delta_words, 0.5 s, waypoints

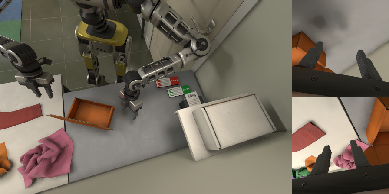R -407 617 217, -8 91 -40, 100 7 -3, 41. L -13 641 152, -7 93 -37, 64 -24 -73, 70. Base. Camera 757, 10 93 34, 99 -11 0

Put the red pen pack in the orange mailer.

R right 10 up 4 near 13 tipaway 2 ccw 22 tipright 1 L right 85 down 2 away 17 tipaway 5 cw 7 tipright 1 B500500500
